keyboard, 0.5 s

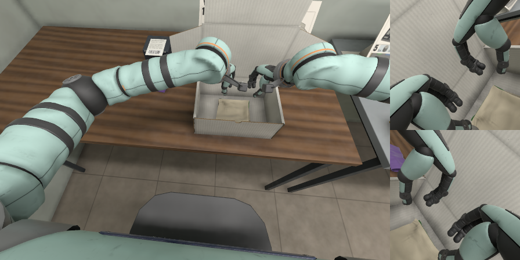R 181 409 363, -13 99 1, -20 -4 98, 22, tips 13 22 104, 18 57 105, 3 57 105. L 97 410 370, 12 99 -2, -39 3 -92, 22, tips 13 -22 104, 18 -57 105, 4 -57 105. Base. Head 6 54. Camera 567, -1 88 47, 100 1 0

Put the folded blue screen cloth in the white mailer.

R> a69 w5 k1 z14 thumb 0 -6 0 index 0 6 0 middle 0 6 0 L> a68 w5 k1 q1 z14 thumb 0 6 0 index 0 -6 0 middle 0 -6 0
